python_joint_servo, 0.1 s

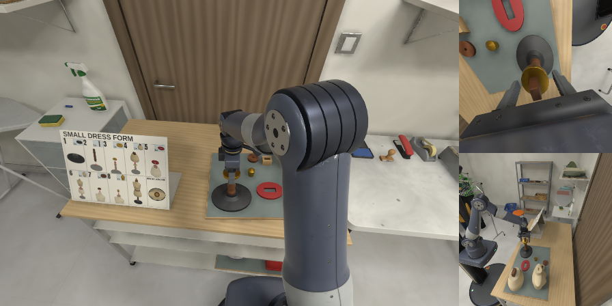R joints -24 35 85 1 59 -71, 479 192 978, 0 1 -100, -100 -8 0, 69. Torso joints 529. Base. Head 5 46. Camera 21 161 1555, 69 6 -72, 9 -100 0
arm.servo_j([-0.423, 0.616, 1.489, 0.014, 1.035, -1.237])
arm.gripper.move(0.069)
torso.move(0.529)
base.move(0.000, 0.000, 0.000)
head.move(0.086, 0.803)

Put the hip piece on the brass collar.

arm.servo_j([-0.422, 0.601, 1.477, 0.014, 1.062, -1.238])
head.move(0.084, 0.803)
